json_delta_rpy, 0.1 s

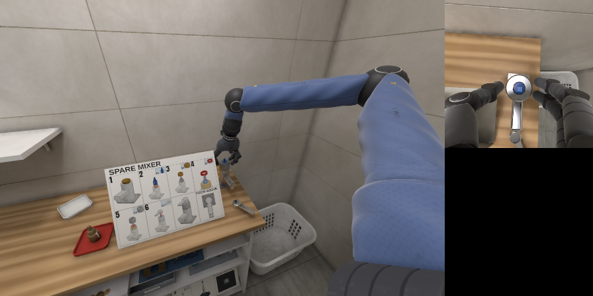R 748 -403 151, 35 -6 -94, -17 -99 0, 58, tips 0 -42 177, 15 39 178, -15 40 179. Base. Camera 135 -52 615, 77 -43 -48, -49 -87 0

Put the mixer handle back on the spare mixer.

{"arm": {"position": {"x": -0.6, "y": -0.3, "z": 13.3}, "grip": 0.40, "thumb": {"thumb_x": 0.0, "thumb_y": 5.2, "thumb_z": 0.0}, "index": {"index_x": 0.0, "index_y": -4.2, "index_z": 0.0}, "middle": {"middle_x": 0.0, "middle_y": -6.1, "middle_z": -0.9}}}
